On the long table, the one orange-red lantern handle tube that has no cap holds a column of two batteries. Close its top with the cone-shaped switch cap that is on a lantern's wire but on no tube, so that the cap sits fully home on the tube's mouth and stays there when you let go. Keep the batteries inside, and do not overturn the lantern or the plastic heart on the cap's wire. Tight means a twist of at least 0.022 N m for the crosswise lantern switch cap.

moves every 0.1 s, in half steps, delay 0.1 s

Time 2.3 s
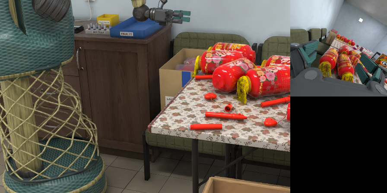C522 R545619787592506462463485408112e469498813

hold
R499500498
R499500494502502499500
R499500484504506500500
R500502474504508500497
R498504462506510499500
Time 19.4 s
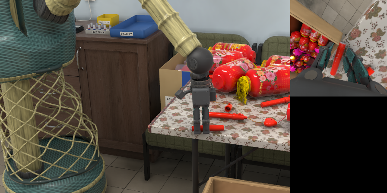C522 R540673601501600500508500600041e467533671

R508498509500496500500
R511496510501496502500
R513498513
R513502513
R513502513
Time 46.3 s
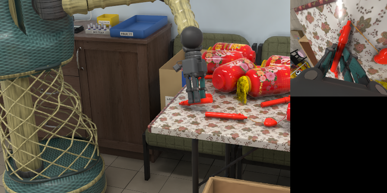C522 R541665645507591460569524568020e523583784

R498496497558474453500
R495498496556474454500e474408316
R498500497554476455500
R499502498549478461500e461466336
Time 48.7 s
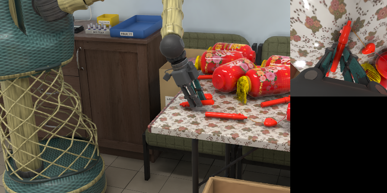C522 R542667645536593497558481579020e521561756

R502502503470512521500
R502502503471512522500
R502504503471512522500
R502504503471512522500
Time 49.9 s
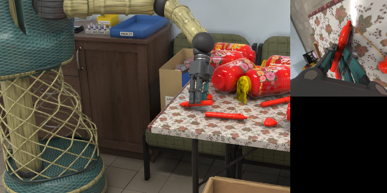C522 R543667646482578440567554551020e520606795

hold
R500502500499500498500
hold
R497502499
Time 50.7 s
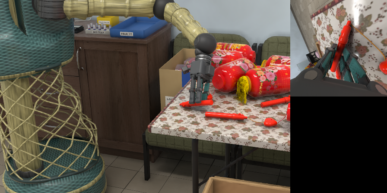C522 R543666646480576438567557549020e519608796

R496488500529488475500e518420468
R494492499540482466500e517398443
R498494497549478458500e516378411
R498494497553476453500
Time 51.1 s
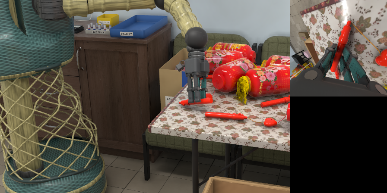C522 R542664646499589454570533564020e522592789

R495498496557474451500e497366347
R497494495555474452500
R495498496554474455500e474414324
R498500497553476456500
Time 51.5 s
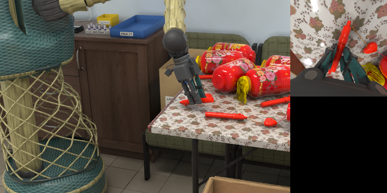C522 R542664645537593495558481579020e522565759

R498502497546480460500e462468343
R496502498533484470500
R497504499520490483500
R498504504509496492500
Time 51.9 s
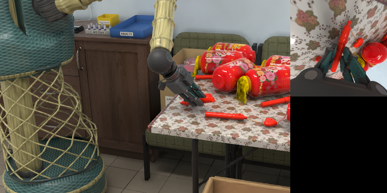C522 R541665644559575531535442573020e515556727

R497502507
R497498507
hold
hold
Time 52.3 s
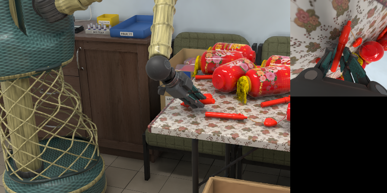C522 R541667643561571535532437571020e514555724

hold
R499500503
hold
R501504497
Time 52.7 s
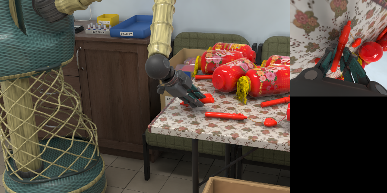C522 R541666644561571535532438571020e514555724

R501506494
hold
hold
hold
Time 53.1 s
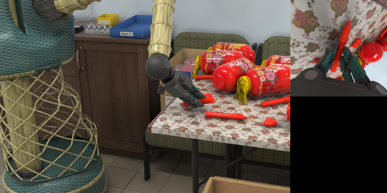C522 R541667644561571535532438571020e514557722

hold
hold
hold
R498502501497500502500
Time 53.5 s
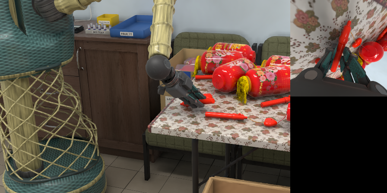C522 R541667644561571535532438571020e514557722

R499500503493502504500
R499500503486506511500
R499500503478510518500
R500498504473512521500
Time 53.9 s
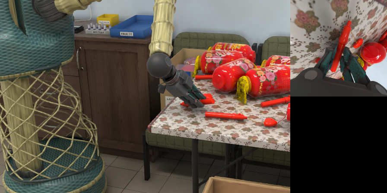C522 R541667644558575531536442573020e515557726

R500498504471512522500
R499500503471512522500
R500500504471512522500
R500500504471512522500
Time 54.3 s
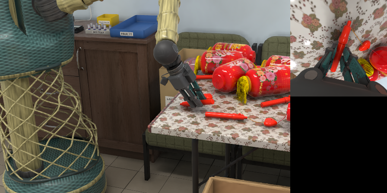C522 R541666644546588510551465579020e519559745

R500502504472514524500
R500502504472514524500
R502502503471512522500
R502502503471512522500
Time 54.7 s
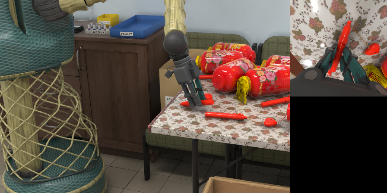C522 R541666644530595487562491578020e522566764

R503502505470512523500
R503502505470514523500
R502502503471514522500
R501504502473512521500
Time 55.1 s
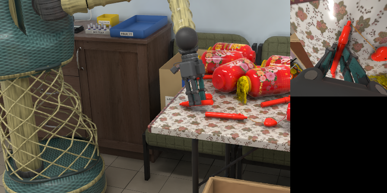C522 R542666645510593465568519571020e523579780

R501504502471512522500
R502504503470512521500
R502504503472512519500
R501504502479510515500
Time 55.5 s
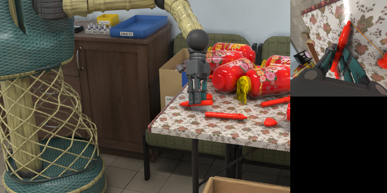C522 R542666645491584447569544558020e521597792

R501504502486506508500
R501504502493502504500
R501502502496502500500
hold
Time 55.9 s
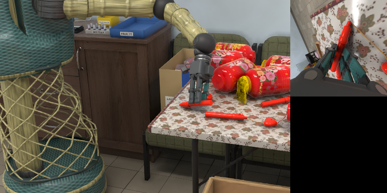C522 R542666645481577439566556549020e519609796

hold
R501498502501500497500
R501492502501498497500
R499490503506496491500e503472498
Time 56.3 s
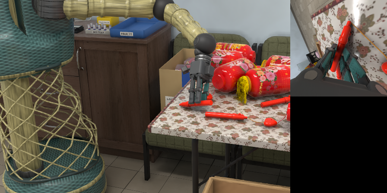C522 R543666645481576438567556549020e519609796

R498490504515492486500e509446488
R497490499528488476500e514410470
R496492498538484467500e517376440
R496494498545480463500e513348410
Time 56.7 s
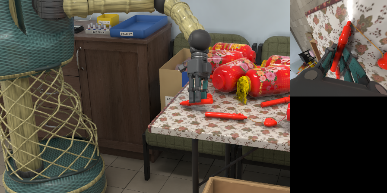C522 R542665646493584447569543558020e521598793

R497494499549478458500e504346380
R497496499552476454500
R499496498553476453500e482386337
R496498498554476455500
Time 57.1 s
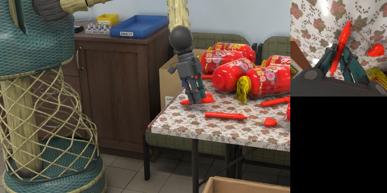C522 R542664645527594481564497577020e522566768

R495498496553476456500e462438319
R495500496548478459500
R497502499537482468500
R497504499524488478500
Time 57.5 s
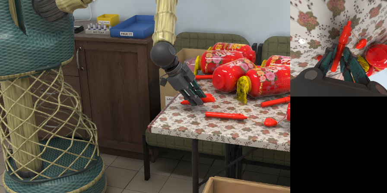C522 R542665645556580522542450576020e515552732

R498504501513494490500e488508458
R498504504
R497500507
hold
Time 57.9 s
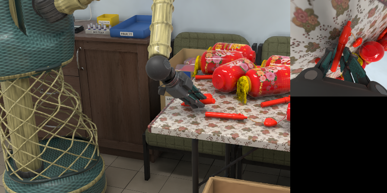C522 R542667644562571535532437571020e512552721

hold
hold
R499498503
hold
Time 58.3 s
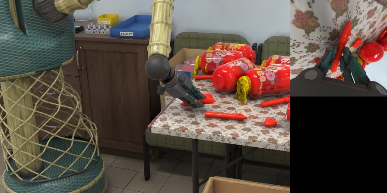C522 R541667644562571534532438571020e512551722

R500502500
hold
hold
hold
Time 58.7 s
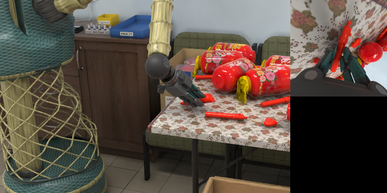C522 R541666645562571534532438572020e512552721

R500506496
R502504499498502501500
R500498504495502503500
R501498506486504508500
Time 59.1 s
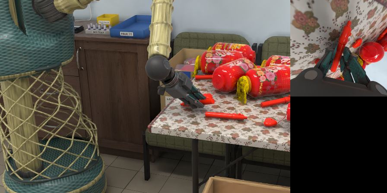C522 R541667644561571534533438571020e512553720

R499498506481508514500
R499496506474512518500
R499496506470512521500
R501498506471512522500
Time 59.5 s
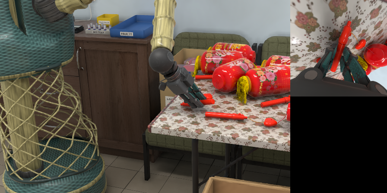C522 R542667644555581521543451576020e515552733

R502500503471514522500
R501502502472514524500
R501502502472512524500
R502502503470512523500
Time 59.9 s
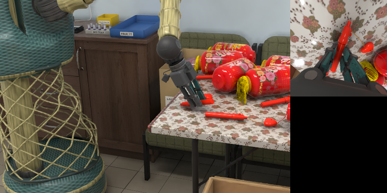C522 R541667645541591499556476579020e520557752

R502500503469512522500
R502502503470514521500
R502502503471514522500
R500502504471512522500
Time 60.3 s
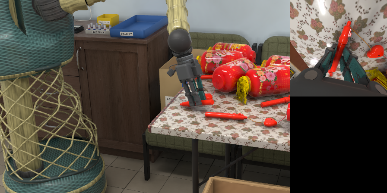C522 R542667646523594476566503575020e522566770

R500502504470512521500
R501502502470512521500
R501504502471512522500
R501504502471512522500
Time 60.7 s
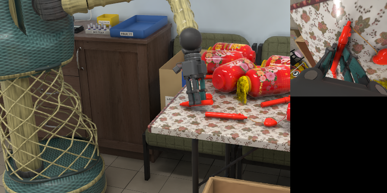C522 R542667646503590456569530566020e522582786

R502504503470512521500
R502504503474510516500
R501502502483506510500
R500502500491504505500
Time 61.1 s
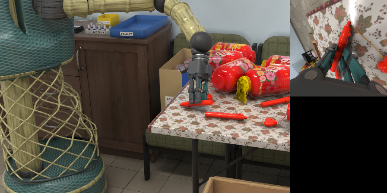C522 R543667646485579440567553552020e520602796

R500502500496502500500
hold
hold
R500496500
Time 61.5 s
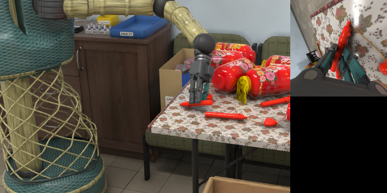C522 R543667646481576437566557549020e519606797

R500492500501498497500
R499488503505496492500e503468498
R498486504515494486500e508444486
R496488500528488476500e514410466
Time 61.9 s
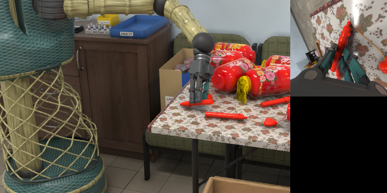C522 R543666646484577438567554551020e520603797

R496494498535484469500e514370435
R496496498542480465500e510346405
R496494498547478462500e501352382
R496494498549478458500
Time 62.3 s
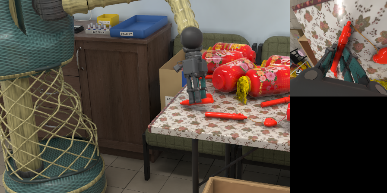C522 R542665646508591459569525568020e522578784

R496496498551478457500e480388341
R497496495553476456500
R497498495551476457500
R495500496549476458500e454460326
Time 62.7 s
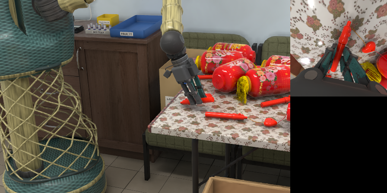C522 R542665645542591498556476580020e518553751

R498500497542480465500
R496504498529486475500
R497506499518492487500
R497506502
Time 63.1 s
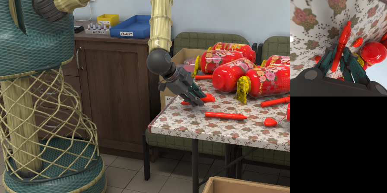C522 R542666644561573530534441574020e510547721

hold
R497496507
hold
hold
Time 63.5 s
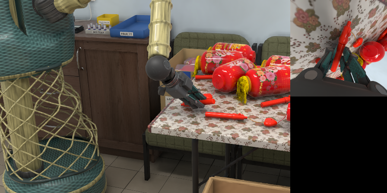C522 R542667644562571534532438572020e509547718

R497496507
R498498504
hold
hold
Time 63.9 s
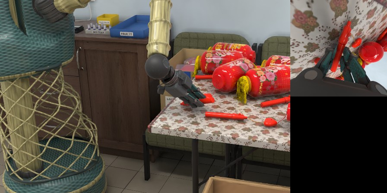C522 R541667645562571533532438572020e509546719

R501506497
hold
R501506497497502502500
R502506499491504508500
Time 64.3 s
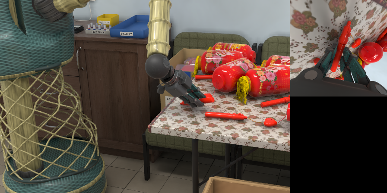C522 R541667645562571533532439572020e509548718

R503504501483508515500
R502500503475510517500
R500498507470512521500
R500498507469514522500
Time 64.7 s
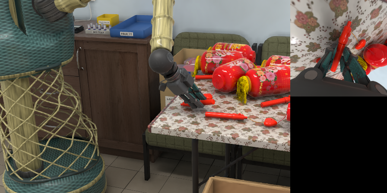C522 R542667644555580523541450576020e512548728

R500498504470514523500
R501500502471512522500
R501502502471512522500
R502502503471514522500
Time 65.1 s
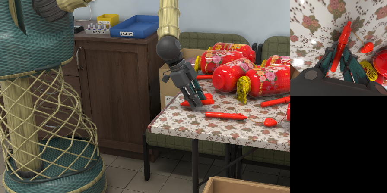C522 R542667645542591499555475580020e518551748

R501502506471514522500
R500502504471512522500
R502502503470512521500
R502502503470514521500
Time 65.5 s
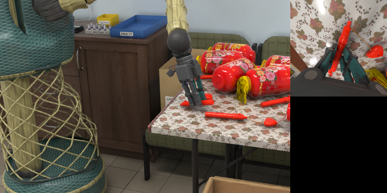C522 R542667646524594477565502576020e521560767

R502504503470514521500
R502504503471512522500
R502504503471512522500
R501504502470512521500
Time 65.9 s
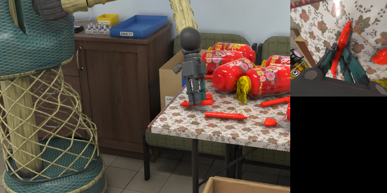C522 R542667646504590456569529567020e522576784

R501506502472512519500
R501506502475510517500
R501504502481508512500
R501502502487504506500
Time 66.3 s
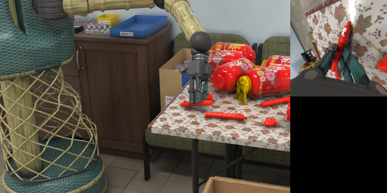C522 R543667646486579440567552553020e521597795

R498502501494502501500
hold
hold
R500498500499498498500
